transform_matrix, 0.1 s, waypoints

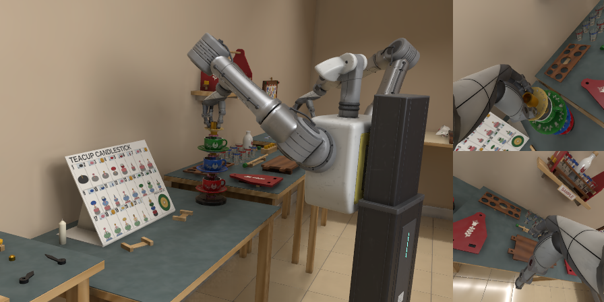R 502 -487 331, 0 0 -100, 100 0 0, 104, tips 9 -10 133, 25 112 135, 7 113 135, -11 113 131. L 645 -33 327, -2 -2 -100, -100 8 2, 32, tips 15 -26 134, 25 -75 135, 6 -75 135, -11 -44 71. Base. Camera -585 1363 570, 63 -76 -19, -76 -65 5
right matrix: 0.001 1.000 -0.002 0.502 1.000 -0.001 0.002 -0.487 0.002 -0.002 -1.000 0.331; gripper: 0.104; thumb: 0.009 -0.010 0.133; index: 0.025 0.112 0.135; middle: 0.007 0.113 0.135; ring: -0.011 0.113 0.131
left matrix: -0.077 -0.997 -0.018 0.645 -0.997 0.078 -0.020 -0.033 0.021 0.016 -1.000 0.327; gripper: 0.032; thumb: 0.015 -0.026 0.134; index: 0.025 -0.075 0.135; middle: 0.006 -0.075 0.135; ring: -0.011 -0.044 0.071
base: 0.000 0.000 0.000

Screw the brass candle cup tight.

right matrix: 0.001 1.000 -0.001 0.502 1.000 -0.001 0.001 -0.487 0.001 -0.001 -1.000 0.331
left matrix: 0.568 -0.823 0.003 0.647 -0.823 -0.568 -0.009 -0.034 0.009 0.002 -1.000 0.327; thumb: 0.014 -0.027 0.134; index: 0.026 -0.075 0.135; ring: -0.011 -0.044 0.070
